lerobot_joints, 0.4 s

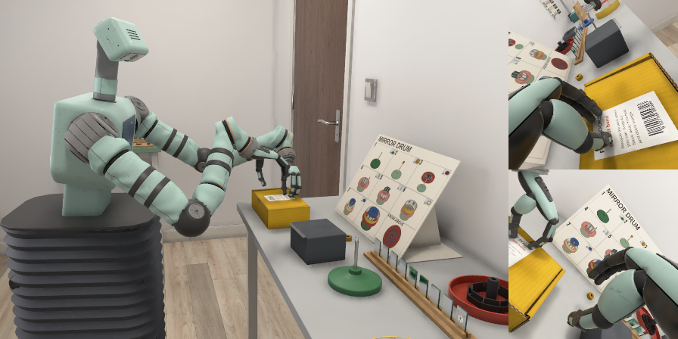R joints 54 22 -30 116 54 -120 84, 541 -52 165, 24 4 -97, 96 16 24, 50, tips 12 8 105, 18 71 105, 4 71 105. L joints 59 15 -3 67 90 -107 -1, 607 85 80, -14 -17 -98, -50 87 -8, 23, tips 12 -21 104, 17 -56 105, 3 -57 106. Torso joints 210. Base. Camera 383 -1323 515, 8 97 -24, 100 -8 0
{"right_j1.pos": 54.5, "right_j2.pos": 22.3, "right_j3.pos": -30.2, "right_j4.pos": 115.8, "right_j5.pos": 54.2, "right_j6.pos": -120.1, "right_j7.pos": 83.5, "right_grip.pos": 62, "right_thumb_x.pos": 12.2, "right_thumb_y.pos": 8.0, "right_thumb_z.pos": 104.6, "right_index_x.pos": 17.6, "right_index_y.pos": 70.5, "right_index_z.pos": 105.1, "right_middle_x.pos": 3.8, "right_middle_y.pos": 70.8, "right_middle_z.pos": 105.4, "left_j1.pos": 58.8, "left_j2.pos": 15.3, "left_j3.pos": -3.2, "left_j4.pos": 66.9, "left_j5.pos": 89.8, "left_j6.pos": -107.2, "left_j7.pos": -0.6, "left_grip.pos": 28, "left_thumb_x.pos": 12.0, "left_thumb_y.pos": -21.3, "left_thumb_z.pos": 104.4, "left_index_x.pos": 17.5, "left_index_y.pos": -56.2, "left_index_z.pos": 105.4, "left_middle_x.pos": 3.3, "left_middle_y.pos": -56.7, "left_middle_z.pos": 105.7, "t1.pos": 209.8, "forward.pos": 0.0, "left.pos": 0.0, "turn_left.pos": 0.0}

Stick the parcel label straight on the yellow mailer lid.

{"right_j1.pos": 54.4, "right_j2.pos": 22.3, "right_j3.pos": -30.2, "right_j4.pos": 115.9, "right_j5.pos": 54.2, "right_j6.pos": -120.2, "right_j7.pos": 83.6, "right_grip.pos": 62, "right_thumb_x.pos": 12.3, "right_thumb_y.pos": 7.7, "right_thumb_z.pos": 104.6, "right_index_x.pos": 17.6, "right_index_y.pos": 70.1, "right_index_z.pos": 105.1, "right_middle_x.pos": 3.9, "right_middle_y.pos": 71.0, "right_middle_z.pos": 105.4, "left_j1.pos": 52.4, "left_j2.pos": 15.7, "left_j3.pos": -8.0, "left_j4.pos": 83.4, "left_j5.pos": 83.6, "left_j6.pos": -108.1, "left_j7.pos": 5.6, "left_grip.pos": 27, "left_thumb_x.pos": 12.8, "left_thumb_y.pos": -22.1, "left_thumb_z.pos": 104.4, "left_index_x.pos": 17.5, "left_index_y.pos": -56.2, "left_index_z.pos": 105.4, "left_middle_x.pos": 3.3, "left_middle_y.pos": -56.2, "left_middle_z.pos": 105.1, "t1.pos": 210.0, "forward.pos": 0.0, "left.pos": 0.0, "turn_left.pos": 0.0}
